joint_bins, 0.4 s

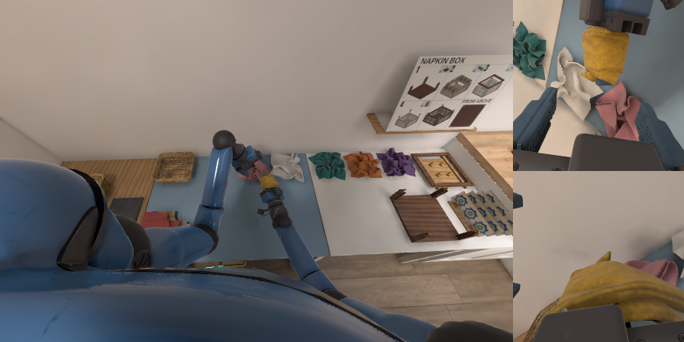R joints -36 2 72 -165 -17 -160, 548 97 954, 86 51 1, 43 -71 -57, 8. L joints 3 12 112 28 -107 -141, 530 137 1043, 24 -43 -87, -42 76 -50, 90. Torso joints 777. Base. Camera 99 19 1690, 54 15 -83, 27 -96 0

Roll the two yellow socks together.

127 135 103 131 109 125 0 109 135 106 99 130 131 244 128 128 128 128
